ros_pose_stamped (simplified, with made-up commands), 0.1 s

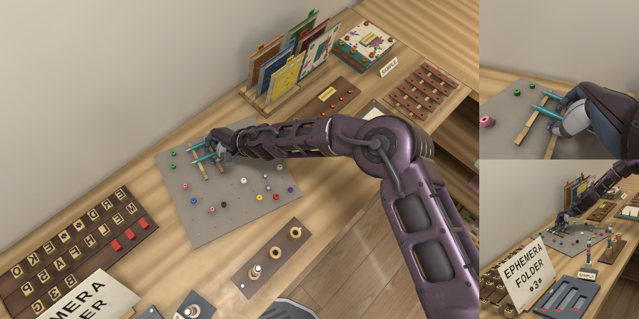R 622 -8 21, -4 47 -88, 100 10 0, 14, tips 13 21 104, 13 58 106, 6 36 62, -9 34 56, -18 33 50. Camera 269 70 737, 39 -18 -90, -37 -93 3
pose: {position: {x: 0.6215, y: -0.0078, z: 0.0212}, orientation: {x: -0.653, y: -0.718, z: -0.162, w: 0.178}}
gripper: {position: 0.0136}
thumb: {thumb_x: 0.0130, thumb_y: 0.0209, thumb_z: 0.1044}
index: {index_x: 0.0126, index_y: 0.0580, index_z: 0.1056}
middle: {middle_x: 0.0056, middle_y: 0.0363, middle_z: 0.0622}
ring: {ring_x: -0.0086, ring_y: 0.0340, ring_z: 0.0556}
little: {little_x: -0.0182, little_y: 0.0328, little_z: 0.0501}

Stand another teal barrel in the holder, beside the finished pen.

pose: {position: {x: 0.6216, y: -0.0081, z: 0.0205}, orientation: {x: -0.652, y: -0.719, z: -0.162, w: 0.178}}
gripper: {position: 0.0053}
thumb: {thumb_x: 0.0120, thumb_y: 0.0309, thumb_z: 0.1044}
index: {index_x: 0.0126, index_y: 0.0520, index_z: 0.1056}
middle: {middle_x: 0.0055, middle_y: 0.0364, middle_z: 0.0620}
ring: {ring_x: -0.0087, ring_y: 0.0341, ring_z: 0.0550}
little: {little_x: -0.0180, little_y: 0.0328, little_z: 0.0501}
